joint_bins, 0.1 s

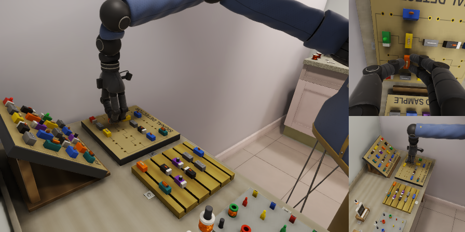R joints 109 15 -119 74 -72 24 10, 927 -75 839, 1 0 -100, -74 68 -1, 9, tips 0 -16 175, 15 15 177, -15 15 178. Torso joints 524. Base. Camera 667 664 1261, 4 -88 -47, -99 -8 7

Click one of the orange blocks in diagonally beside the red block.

127 128 128 128 129 127 128 0 128 128 128 128 128 128 128 128 128 128 128 128 128
